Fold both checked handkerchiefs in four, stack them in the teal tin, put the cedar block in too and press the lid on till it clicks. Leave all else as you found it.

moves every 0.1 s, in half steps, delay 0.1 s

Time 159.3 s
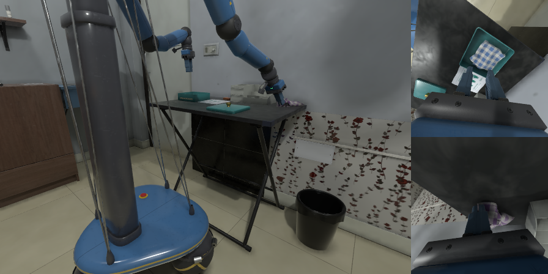C518 R609539521551585517444517581002e524459462 L477498597508600497533500594031e429462535

R496420505505492510500
R496408505505490512500
R494404507505488512500 L498498499
R492402506503488511500 L489500501499504498500
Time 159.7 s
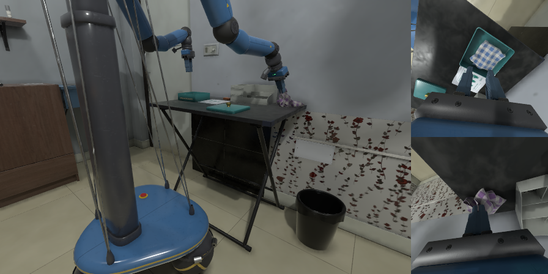C518 R608522522543587523438510578002e522461458 L477498597508600497533500594031e429462535

R488402505501490511500 L475500501498508493500
R480400505501490511500 L454500501496514484500
R474396503499488512500 L432500503496520478500
R468396501497488512500 L422500505498524477500
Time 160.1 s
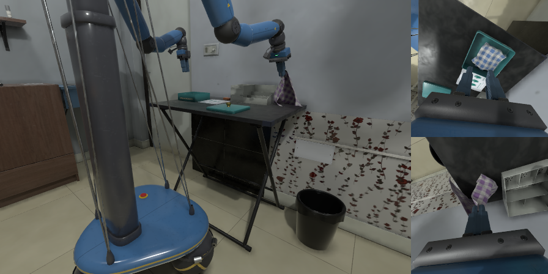C518 R604497523532591528430503571002e524460458 L467498598518598493543498590031e421465534

R463402500497488510500 L422500505500524477500
R458414500498488508500 L435500502502520480500
R456424500498488506500 L454500499504516485500
R449436502499488504500 L477500500
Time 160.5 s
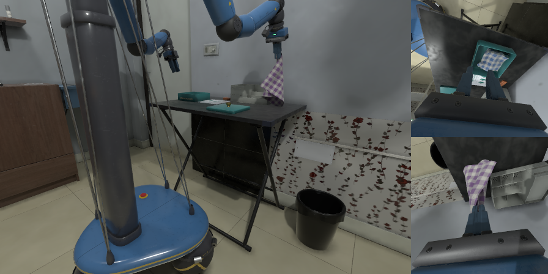C518 R596480523525592529424500565002e525459460 L453498599531595491555490583031e414467531

R441444502499488502500 L494500500501502498500
R429448502500488500500
R413450504503486497500
R403456503509486490500
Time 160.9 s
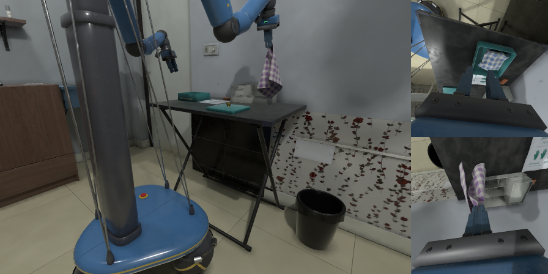C518 R579466523522592533417500556002e520461461 L452499599533594491557488582031e412468530

R397462504517486486500
R394470505516488488500
R396478506513488491500
R402488507509488496500 L494500498501502498500
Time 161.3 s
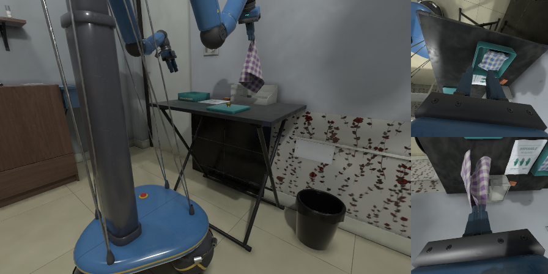C518 R559459524527586544413503549002e510466457 L452498598533594491557488582031e412468530

R404496508506490500500 L488502497502504494500
R404498510506490500500 L477504493503508488500
R401498511508490500500 L465504490503512484500
R401496511508490502500 L458504486505516483500
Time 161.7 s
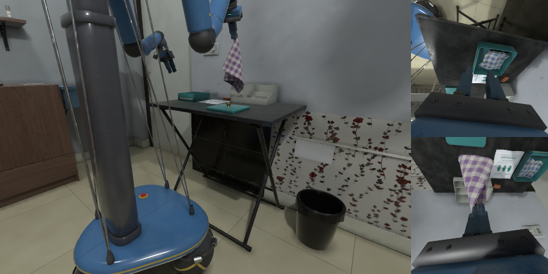C518 R537458526525583551409501542002e499470452 L448499597538592491560483579031e410469529

R401496511506492502500 L454506485507518481500
R405498510503492503500 L454508487509518482500
R414498511501492504500 L458506488511516484500
R437498509501494502500 L469504491507512490500
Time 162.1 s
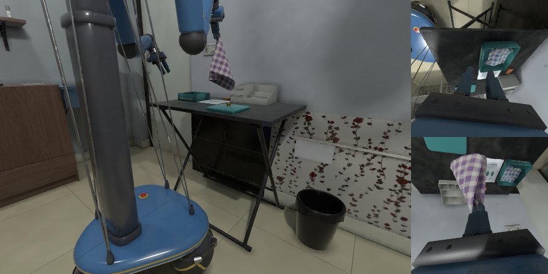C518 R516457528520581555407499536002e492472448 L438501594550586490566470569031e405471524

R461500505501496502500 L481502494506508495500
R483500501
hold
hold
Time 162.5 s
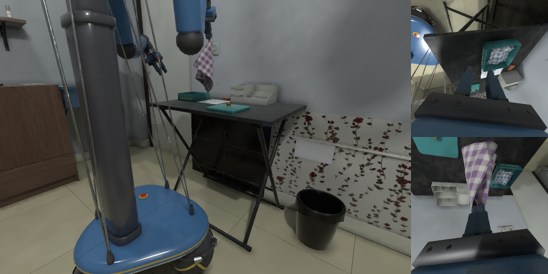C518 R508457529518581556406497534002e489472448 L435501593552585491568465564031e403471521

R500500500 L500500500
hold
hold
hold
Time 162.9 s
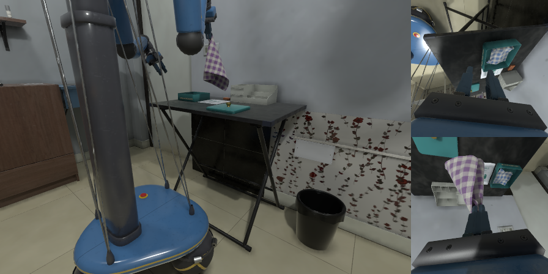C518 R508457529518581556406497534002e489472448 L435501593552585491568465564031e403471521

hold
hold
hold
hold
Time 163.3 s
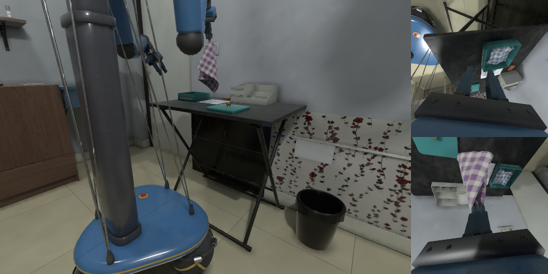C518 R508457529518581556406497534002e489472448 L435501593552585491568465564031e403471521

hold
hold
hold
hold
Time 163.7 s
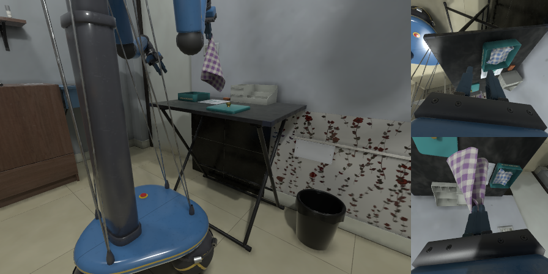C518 R508457529518581556406497534002e489472448 L435501593552585491568465564031e403471521

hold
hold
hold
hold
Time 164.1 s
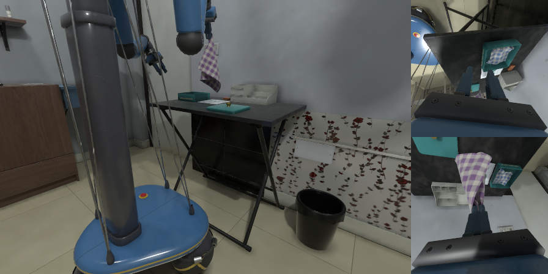C518 R508457529518581556406497534002e489472448 L435501593552585491568465564031e403471521

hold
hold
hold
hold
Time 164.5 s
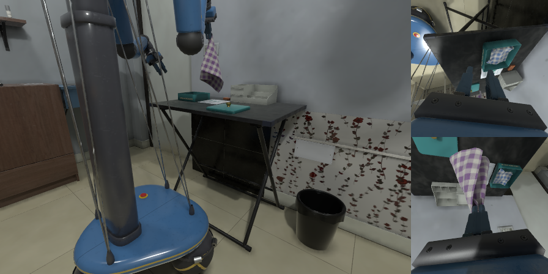C518 R508457529518581556406497534002e489472448 L435501593552585491568465564031e403471521

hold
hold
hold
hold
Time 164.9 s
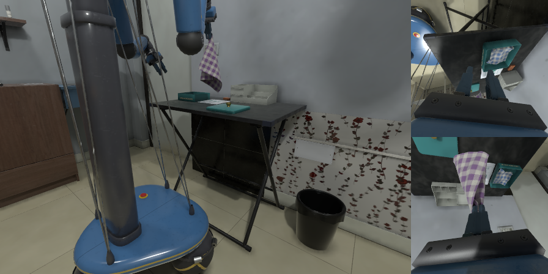C518 R508457529518581556406497534002e489472448 L435501593552585491568465564031e403471521

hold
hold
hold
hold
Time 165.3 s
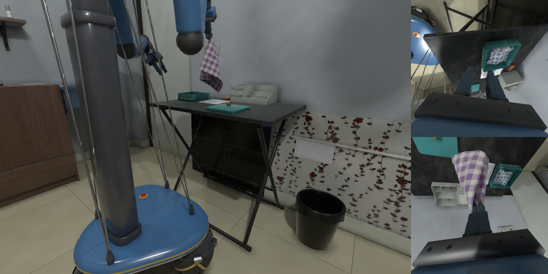C518 R508457529518581556406497534002e489472448 L435501593552585491568465564031e403471521

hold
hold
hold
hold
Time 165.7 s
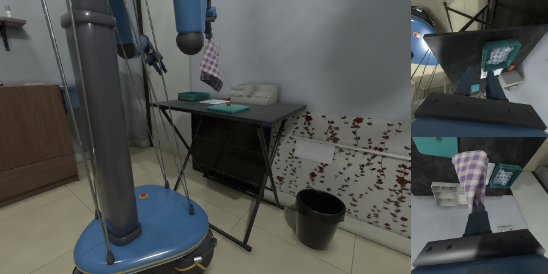C518 R508457529518581556406497534002e489472448 L435501593552585491568465564031e403471521

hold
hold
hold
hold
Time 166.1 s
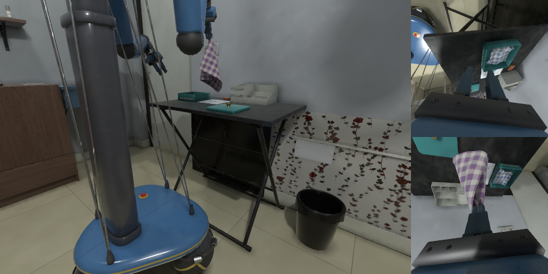C518 R508457529518581556406497534002e489472448 L435501593552585491568465564031e403471521

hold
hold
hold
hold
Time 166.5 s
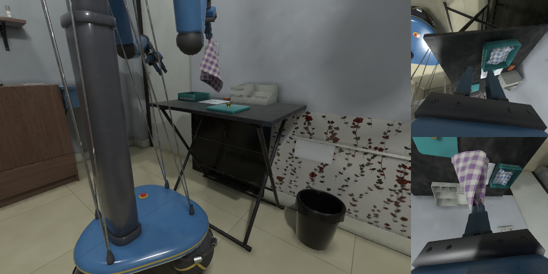C518 R508457529518581556406497534002e489472448 L435501593552585491568465564031e403471521

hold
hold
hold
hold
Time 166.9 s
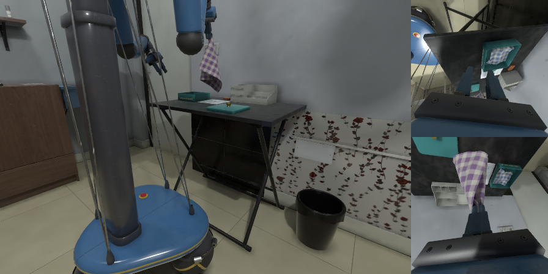C518 R508457529518581556406497534002e489472448 L435501593552585491568465564031e403471521

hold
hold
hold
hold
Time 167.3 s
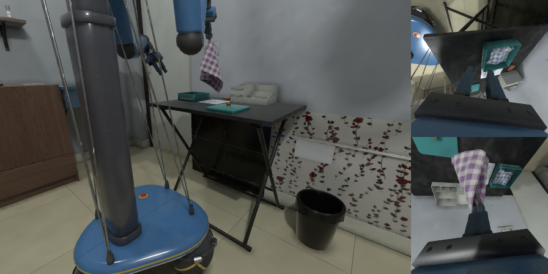C518 R508457529518581556406497534002e489472448 L435501593552585491568465564031e403471521

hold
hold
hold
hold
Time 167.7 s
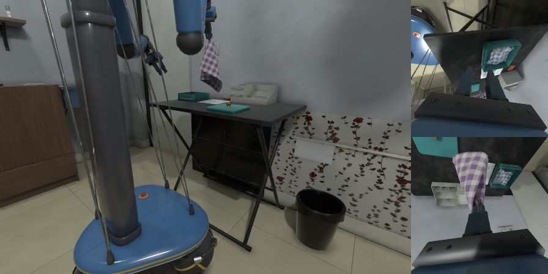C518 R508457529518581556406497534002e489472448 L435501593552585491568465564031e403471521

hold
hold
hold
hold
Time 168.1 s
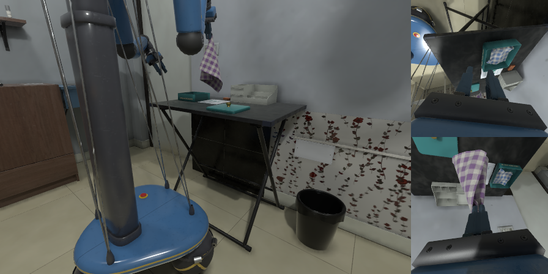C518 R508457529518581556406497534002e489472448 L435501593552585491568465564031e403471521

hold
R500498500499494496500 L502500494498498499500
R501498498498486491500 L506500487497496497500
R501498498497474482500 L511498476493494496500
R501498498493464473500 L514498467489490495500
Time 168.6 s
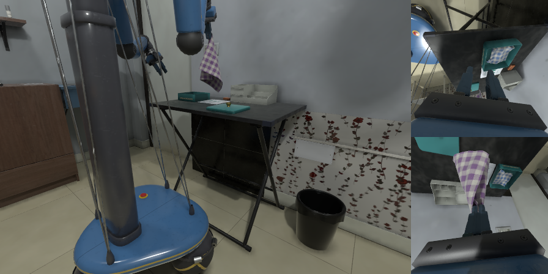C518 R508457529517581556404502526002e489473447 L435501592554584490566465566031e403472519

R501496498492458469500 L515500463486488492500
R500496500491454466500 L517500461484488489500
R500496500491452466500 L520500460485492487500
R499496502490450468500 L521500462485494485500
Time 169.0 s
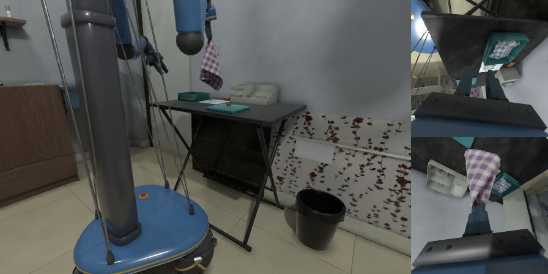C518 R508457529518580557403524497002e489473447 L439501584559580487559469574031e403473514

R499498502492448471500 L524500461484496485500
R498498501492446471500 L529500456480498484500
R498500499493444467500 L539502453476502483500
R499500498492442462500 L543504450474504482500
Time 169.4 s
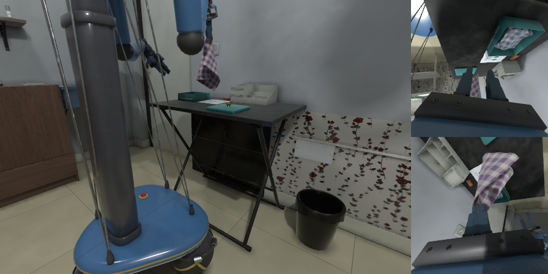C518 R508456529514580558420544459002e490472448 L444501575568570479553472580031e403474509

R501500498492444456500 L547506447472504482500
R501500498491444452500 L548506447469504485500
R500500500487440452500 L548506449463506489500
R501498502486440454500 L545506453464504496500
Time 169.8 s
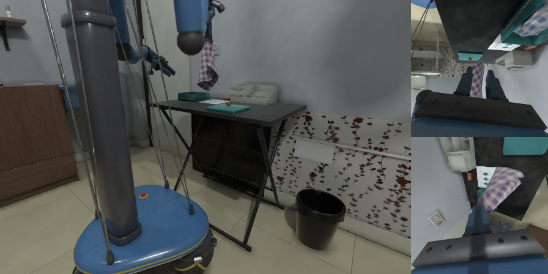C518 R508456529514580559470560426002e489473447 L456503562576553461553486584031e404474506

R499498502491440460500 L539506457474502495500
R498500499492440462500 L536506462484502491503
R499500498495442461500 L531506465489502488500
R499500498493444460500 L528504468493500490505
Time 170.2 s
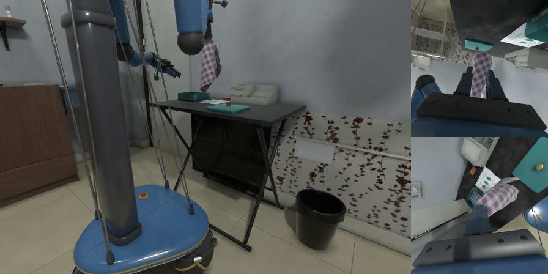C518 R508456529512580559525555420002e490473447 L465504553577540450555499584031e404475503

R501500498491448458500 L525504470494500492500
R500500500489452457500 L525504472494502492503
R500500500489456459500 L524506476494500492500
R502498501488460461500 L521506477494500492500
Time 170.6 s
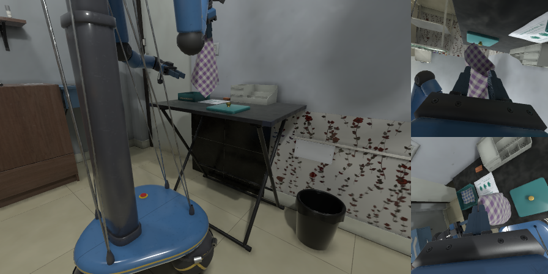C518 R508456529515580558568534435002e489473447 L471505546579532448555499583039e404475500

R500498500491470473500 L516502482495500494500
R499498502496480484500 L510500486497500497500
hold
R500500500501498498500
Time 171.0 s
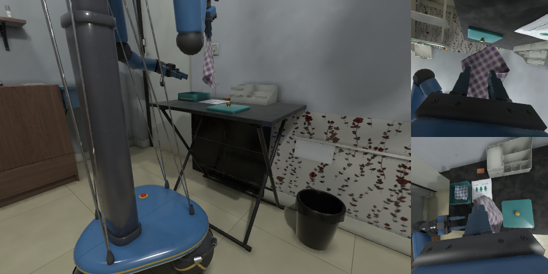C518 R508456529518580557584518449002e489472448 L474506543580528447555500583039e403475499

L500500500
hold
L500500500
hold
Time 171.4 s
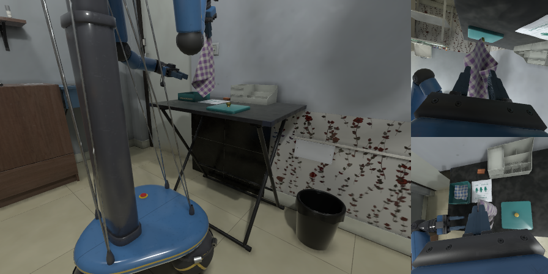C518 R508456529518580558585517450002e489473448 L474506543580528447555500583039e403475499

hold
hold
hold
hold
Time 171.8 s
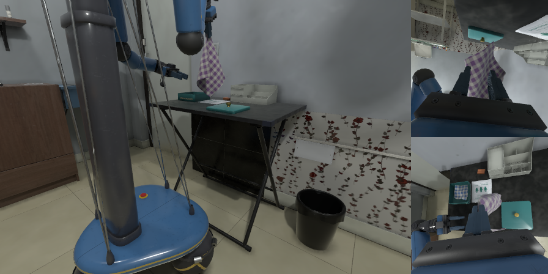C518 R508456529518580558585517450002e489473448 L474506543580528447555500583039e403475499

hold
hold
hold
hold
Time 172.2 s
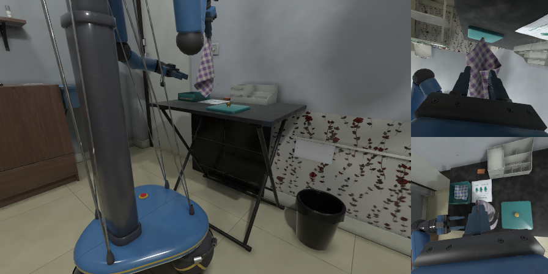C518 R508456529518580558585517450002e489473448 L474506543580528447555500583039e403475499

hold
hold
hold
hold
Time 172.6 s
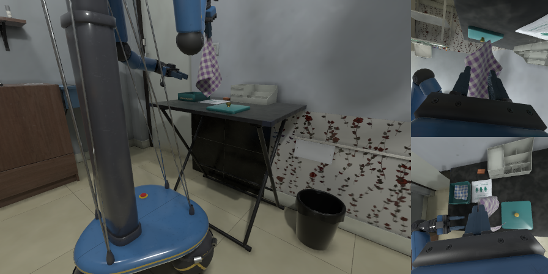C518 R508456529518580558585517450002e489473448 L474506543580528447555500583039e403475499

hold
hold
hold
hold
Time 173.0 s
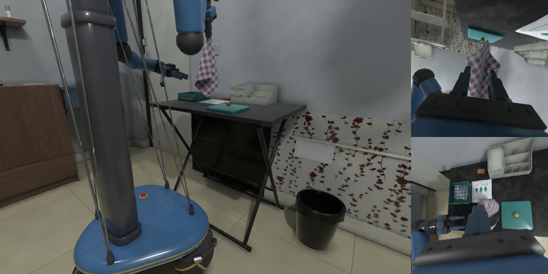C518 R508456529518580558585517450002e489473448 L474506543580528447555500583039e403475499

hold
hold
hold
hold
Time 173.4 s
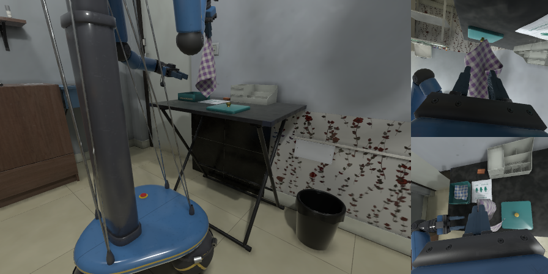C518 R508456529518580558585517450002e489473448 L474506543580528447555500583039e403475499

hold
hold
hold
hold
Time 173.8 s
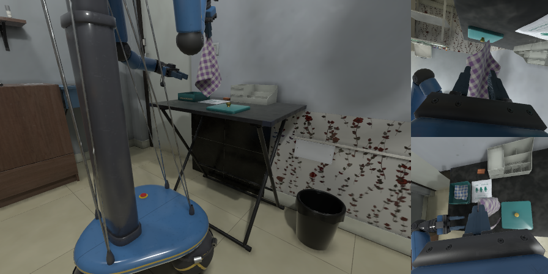C518 R508456529518580558585517450002e489473448 L474506543580528447555500583039e403475499

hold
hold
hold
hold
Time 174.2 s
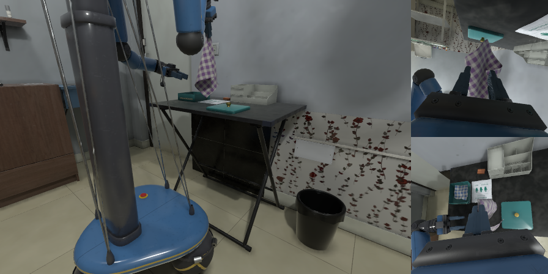C518 R508456529518580558585517450002e489473448 L474506543580528447555500583039e403475499

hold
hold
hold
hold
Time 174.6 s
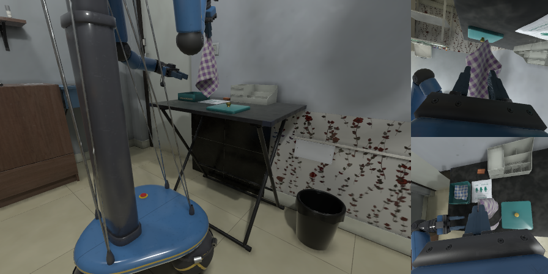C518 R508456529518580558585517450002e489473448 L474506543580528447555500583039e403475499

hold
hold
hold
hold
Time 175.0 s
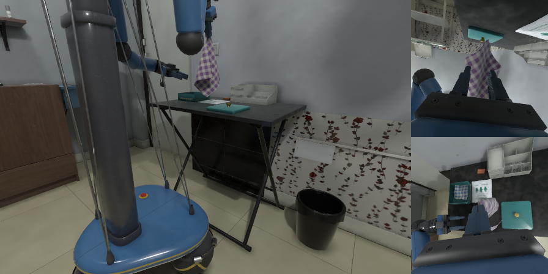C518 R508456529518580558585517450002e489473448 L474506543580528447555500583039e403475499

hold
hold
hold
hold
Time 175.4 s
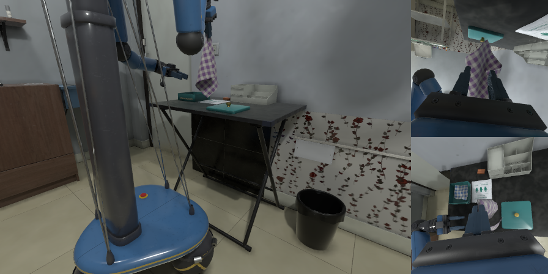C518 R508456529518580558585517450002e489473448 L474506543580528447555500583039e403475499

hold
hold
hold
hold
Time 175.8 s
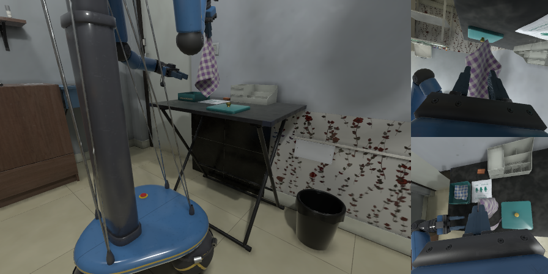C518 R508456529518580558585517450002e489473448 L474506543580528447555500583039e403475499

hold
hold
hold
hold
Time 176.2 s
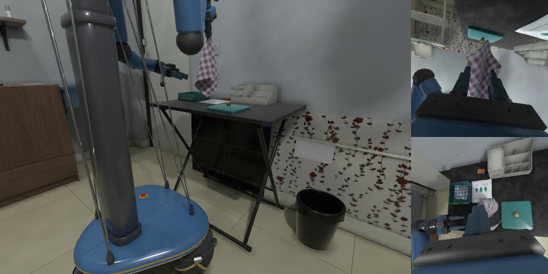C518 R508456529518580558585517450002e489473448 L474506543580528447555500583039e403475499

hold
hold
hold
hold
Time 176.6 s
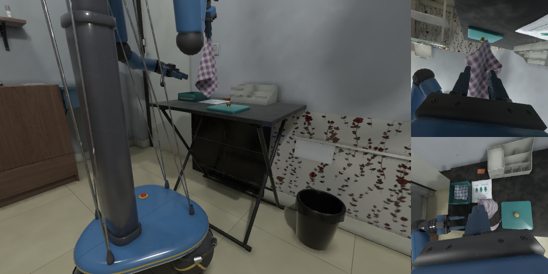C518 R508456529518580558585517450002e489473448 L474506543580528447555500583039e403475499

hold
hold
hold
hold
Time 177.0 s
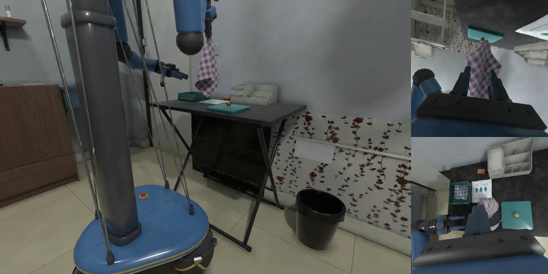C518 R508456529518580558585517450002e489473448 L474506543580528447555500583039e403475499

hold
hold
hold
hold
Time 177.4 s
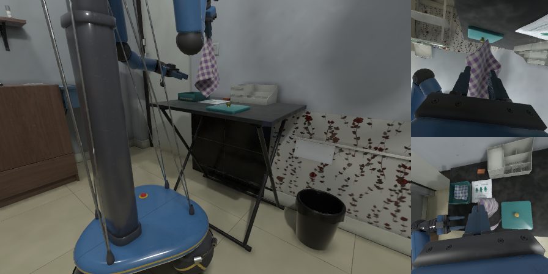C518 R508456529518580558585517450002e489473448 L474506543580528447555500583039e403475499

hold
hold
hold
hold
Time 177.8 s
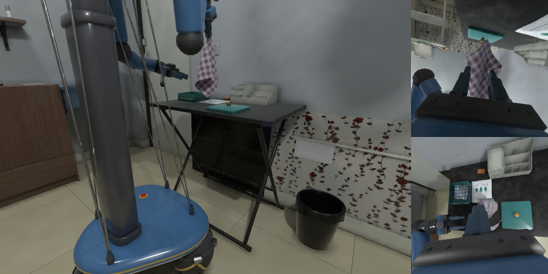C518 R508456529518580558585517450002e489473448 L474506543580528447555500583039e403475499

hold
L502498499
L509496496499490498500
L523492492499478496500
